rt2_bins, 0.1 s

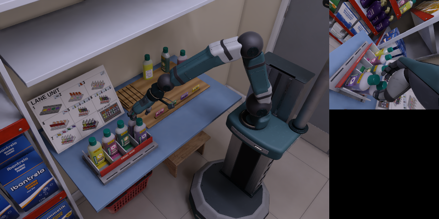R 473 -358 1069, -12 -31 -94, 96 -28 -3, 47, tips 15 16 124, 21 78 126, 4 78 125. Base. Camera 987 348 2022, -47 -50 -72, -73 68 1

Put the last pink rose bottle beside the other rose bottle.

0 109 118 130 134 131 115 130 128 128 128 128 128 128 128 128 128 128 128 128
